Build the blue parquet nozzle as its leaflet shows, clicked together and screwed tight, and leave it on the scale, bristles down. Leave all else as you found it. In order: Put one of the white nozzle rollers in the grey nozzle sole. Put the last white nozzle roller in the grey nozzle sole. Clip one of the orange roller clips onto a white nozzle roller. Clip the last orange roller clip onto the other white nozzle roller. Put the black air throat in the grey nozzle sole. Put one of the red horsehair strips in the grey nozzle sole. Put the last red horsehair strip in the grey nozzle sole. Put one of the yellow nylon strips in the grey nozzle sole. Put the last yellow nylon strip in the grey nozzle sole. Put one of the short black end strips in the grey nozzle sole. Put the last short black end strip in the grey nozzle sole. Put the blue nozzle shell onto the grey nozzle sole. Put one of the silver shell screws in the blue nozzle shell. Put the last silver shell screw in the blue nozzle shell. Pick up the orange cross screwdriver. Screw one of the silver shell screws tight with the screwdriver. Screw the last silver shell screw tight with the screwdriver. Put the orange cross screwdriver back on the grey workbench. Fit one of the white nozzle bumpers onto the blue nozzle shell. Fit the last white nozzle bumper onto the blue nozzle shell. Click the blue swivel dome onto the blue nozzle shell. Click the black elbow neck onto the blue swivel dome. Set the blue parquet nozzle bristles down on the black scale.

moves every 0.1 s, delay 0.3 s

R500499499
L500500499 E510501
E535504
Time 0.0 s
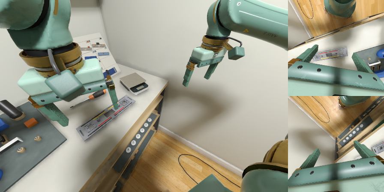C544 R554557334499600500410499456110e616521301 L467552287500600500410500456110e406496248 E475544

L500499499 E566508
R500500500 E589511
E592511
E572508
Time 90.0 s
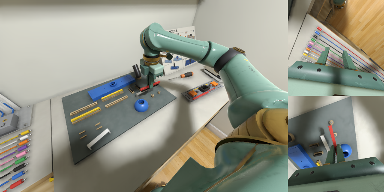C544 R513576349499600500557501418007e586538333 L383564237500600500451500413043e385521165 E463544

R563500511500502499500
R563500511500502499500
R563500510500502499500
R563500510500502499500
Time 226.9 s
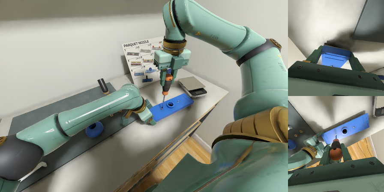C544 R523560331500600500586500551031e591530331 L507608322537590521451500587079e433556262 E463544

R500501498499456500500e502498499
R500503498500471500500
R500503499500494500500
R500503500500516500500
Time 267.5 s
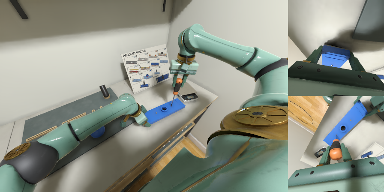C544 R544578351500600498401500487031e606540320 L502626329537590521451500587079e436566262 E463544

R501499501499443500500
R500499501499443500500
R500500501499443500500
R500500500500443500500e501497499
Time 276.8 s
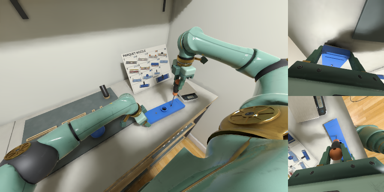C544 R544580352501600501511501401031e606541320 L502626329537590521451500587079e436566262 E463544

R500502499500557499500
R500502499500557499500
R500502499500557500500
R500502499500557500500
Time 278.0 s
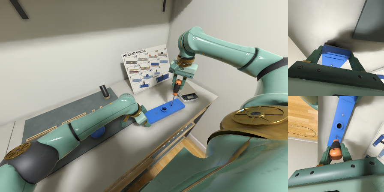C544 R543580351498600499419499559031e607539319 L502626329537590521451500587079e436566262 E463544

hold
R500498500500499500500
R500495500500496500500
R500494500500490500500
R500495500500482500500
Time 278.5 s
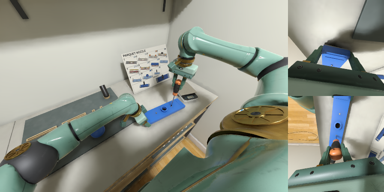C544 R543580351498600499422499563031e607539319 L502626329537590521451500587079e436566262 E463544

R501498500499466500500
R501499500499453500500
R502500499500446499500
R502500500500445499500
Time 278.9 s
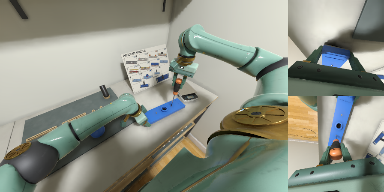C544 R543578351499600499411499546031e606540320 L502626329537590521451500587079e436566262 E463544

R501499500499445500500
R501499501499446500500
R501500501500446500500
R500500501500445500500
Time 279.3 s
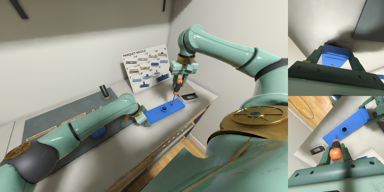C544 R544578351501600498405500470031e606541320 L502626329537590521451500587079e436566262 E463544

R500500500500445499500
R500499501500445499500
R500499501499445500500
R500500501499445500500
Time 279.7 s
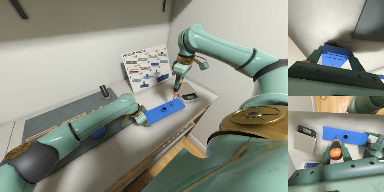C544 R544578352502600499456500410031e606542321 L502626329537590521451500587079e436566262 E463544

R499500501500445500500e498507501
R499500500500445500500
R499500500499445500500e500504500
R499499500500445499500
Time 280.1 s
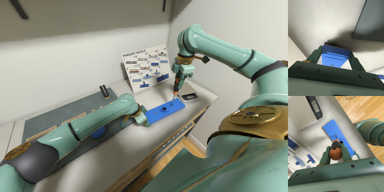C544 R544578352502600501534500406031e605543321 L502626329537590521451500587079e436566262 E463544

R499499501500445500500e501502499
R499499500499445500500
R499499500499446500500e500503500
R499500499500445500500e501501499
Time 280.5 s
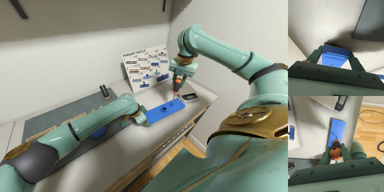C544 R543578352501600502592500460031e605545321 L502626329537590521451500587079e436566262 E463544

R499500499500445500500e501500499
R499500499500445500500e499503500
R499500499499445500500e501502499
R500501499499447500500e501502499
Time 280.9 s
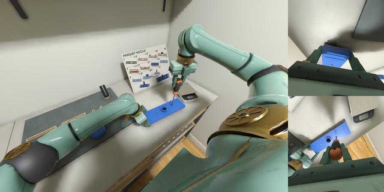C544 R543578352499600502592500539031e605546321 L502626328537590521451500587079e436566262 E463544

R500503499499458500500
R500504499500472500500e499502500
R500503500500494500500e503494498
R500501500500516500500
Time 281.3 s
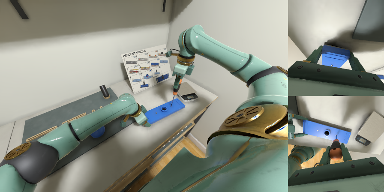C544 R543578352498600501546500589031e605547321 L502626329537590521451500587079e436566262 E463544

R500502500500536500500
R501502501500548500500
R501502501500554500500
R501502501500556500500
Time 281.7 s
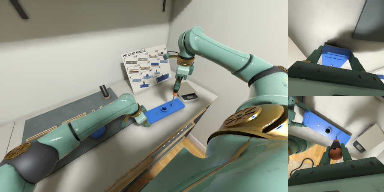C544 R542580352498600501541500591031e606544320 L502626329537590521451500587079e436566262 E463544

R501502500501556500500
R501502500501557500500
R501502501500558500500
R501502501500558500500
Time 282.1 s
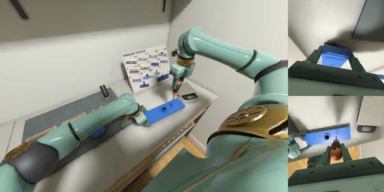C544 R543580352499600502589500546031e607541320 L502626329537590521451500587079e436566262 E463544

R501502500501558500500
R501502500501556500500
R501502500500546500500
R501502501500534500500
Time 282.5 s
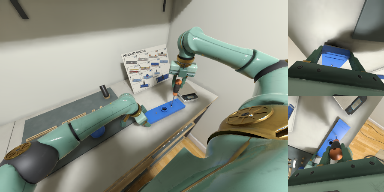C544 R543580352500600502591500459031e606541320 L502626329537590521452500588079e436566262 E463544

R501502501500520500500
hold
R500502500
hold
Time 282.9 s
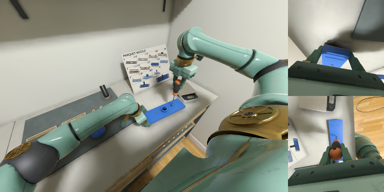C544 R544580352501600501556500417031e606541320 L502626329537590521452500588079e436566262 E463544

R500501500501502500505
R500501501501495500500
R499498502500489500500
R495491505500491502500
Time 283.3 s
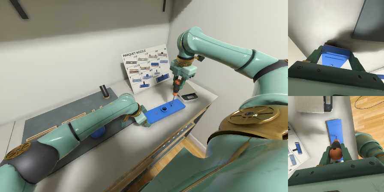C544 R544580352501600501554500416031e606541320 L502626329537590521452500588079e436566262 E463544

R490485509499498504500
R483488515497503508500
R477495521496505512500
R476501524495506514500
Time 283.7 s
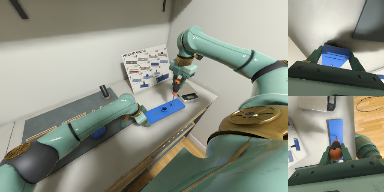C544 R542577353499600501562501422031e604544322 L502626329537590521451500587079e436566262 E463544

R477504525494507516500
R478507525493507517500
R479510525492508517500e481527506
R478512525491508517500
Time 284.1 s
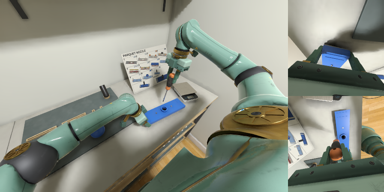C544 R533576362482598494556505417031e596553327 L502626329537590521451500587079e436566262 E463544

R477515525491507517500
R476518524492507516500
R474521523492507515500
R474525522492506514500
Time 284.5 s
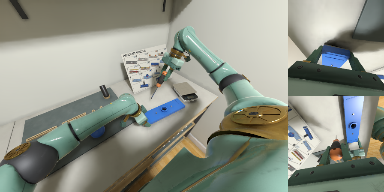C544 R524580372457589484545505411031e587563330 L502626329537590521451500587079e436566262 E463544

R475529519493505512500
R484530513495503508500
R494527506498502503500
R502520503501501499500
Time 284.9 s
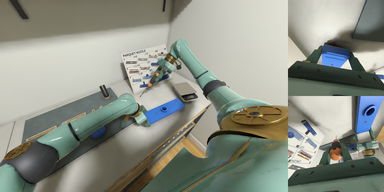C544 R513590382438575477536502407031e574573332 L502626329537590521451500587079e436566262 E463544

R507513503502501495500
R511512504503501490500e499501500
R514516504505500485500
R514519504506500483505
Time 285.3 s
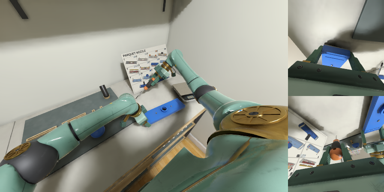C544 R510600385435573477534500406031e571576331 L502626329537590521451500587079e436566262 E463544

R513520504506500482500
R512520504506500482500
R511520504506500483500
R510520504506500483500
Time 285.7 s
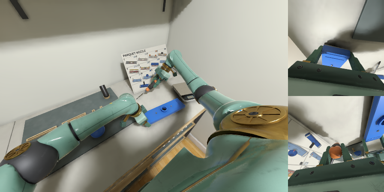C544 R516606386450585482533500406031e571576331 L502626329537590521451500587079e436566262 E463544

R509521503506500483500
R508520503506499483500
R507520502506499483500
R506520502506500483500
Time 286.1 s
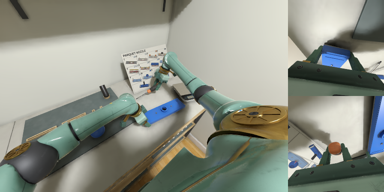C544 R520614388471595490533500406031e570577331 L502626329537590521451500587079e436566262 E463544

R505519501506500484500
R503515501505500488500
R502510501503500491500
R501505501
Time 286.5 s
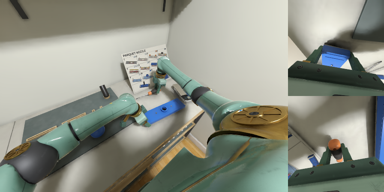C544 R522622389491600497534500406031e567578331 L502626329537590521451500587079e436566262 E463544

hold
hold
hold
hold
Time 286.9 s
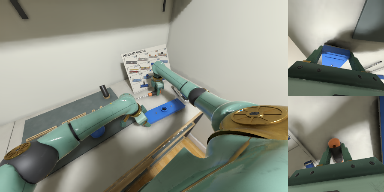C544 R523627389504600502534500406031e565579331 L502626329537590521451500587079e436566262 E463544

R501501499500500499515 L500501500500500500521
hold
R500500500
hold
hold
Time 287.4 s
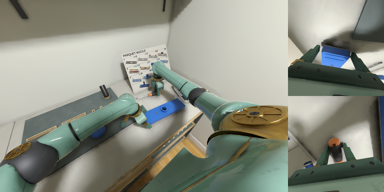C544 R524627389504600501534500406046e565580330 L502627328537591521451500587100e436566262 E463544

hold
hold
hold
R500500499
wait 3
R500489499 L501489499
R500478499 L500476499
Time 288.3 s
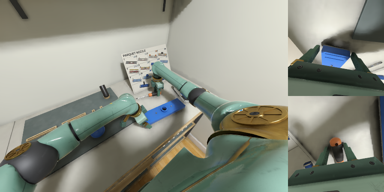C544 R523627389504600502534500406046e565580331 L502626329537590521451500587100e436566262 E463544

R500470500 L495462496500500501500
R500470500 L489454491499500502500
R500480499 L477455483498500503500
L465462474498500504500
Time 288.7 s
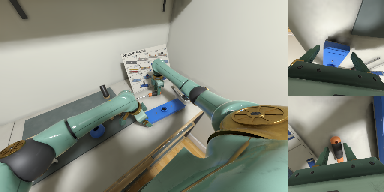C544 R523620389504600502534500406046e566577332 L501617328537591521451500587100e433561263 E463544

L457471468497500504500
L453478466497501504500
L451484464497501504500
L450488463497500505500
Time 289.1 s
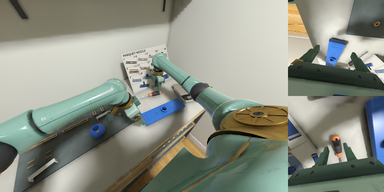C544 R523615389504600502534500406046e566574333 L488601318532593519450499587100e417550259 E463544

L450491463496500505500
L450493463496501505500
L449495462496501506500
L449496462496500506500
